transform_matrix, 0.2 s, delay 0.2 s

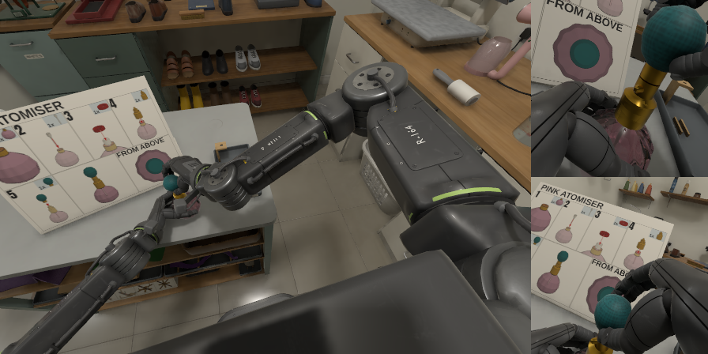R 456 115 141, 20 54 -81, 89 24 38, 32, tips 13 17 104, 20 62 105, 5 61 106, -9 36 47, -18 35 43. L 459 112 36, 31 -83 -47, -94 -35 0, 66, tips 13 1 104, 18 -75 106, 3 -80 105, -10 -79 102, -23 -75 91. Base. Camera 121 -20 568, 55 -16 -82, -28 -96 0
right matrix: -0.407 0.890 0.203 0.456 0.804 0.244 0.543 0.115 0.434 0.384 -0.815 0.141; gripper: 0.032; thumb: 0.013 0.017 0.104; index: 0.020 0.062 0.105; middle: 0.005 0.061 0.106; ring: -0.009 0.036 0.047; little: -0.018 0.035 0.043
left matrix: 0.168 -0.935 0.312 0.459 -0.438 -0.354 -0.826 0.112 0.883 0.002 -0.469 0.036; gripper: 0.066; thumb: 0.013 0.001 0.104; index: 0.018 -0.075 0.106; middle: 0.003 -0.080 0.105; ring: -0.010 -0.079 0.102; little: -0.023 -0.075 0.091
base: 0.000 0.000 0.000

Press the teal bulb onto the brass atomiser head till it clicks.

right matrix: -0.405 0.892 0.200 0.457 0.805 0.244 0.540 0.116 0.433 0.380 -0.817 0.130; gripper: 0.017; thumb: 0.016 0.053 0.090; index: 0.017 0.041 0.099; middle: 0.005 0.042 0.098
left matrix: 0.167 -0.935 0.312 0.460 -0.437 -0.354 -0.827 0.112 0.884 0.001 -0.468 0.036; gripper: 0.051; thumb: 0.013 -0.022 0.104; index: 0.018 -0.063 0.106; middle: 0.003 -0.072 0.105; ring: -0.009 -0.074 0.102; little: -0.023 -0.074 0.091
